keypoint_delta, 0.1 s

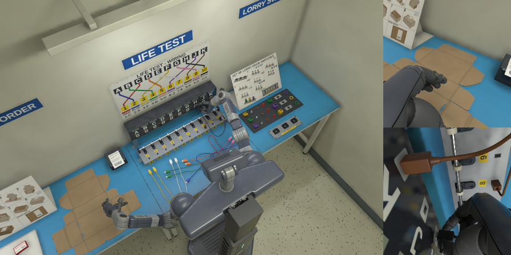R -33 1677 1262, -96 18 23, 13 97 -21, 1, tips 13 37 123, 15 62 126, 7 45 63, -10 43 56, -22 41 51. L -521 1674 570, 9 77 63, 99 0 -15, 96, tips 15 12 123, 21 -106 124, 4 -106 125, -13 -107 122, -28 -104 102. Base. Camera 1855, -4 84 54, 100 5 0

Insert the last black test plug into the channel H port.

R492492509500511498500502499t506531485i507465483m500500500r500500500l500500500 L499501502500499499500500499
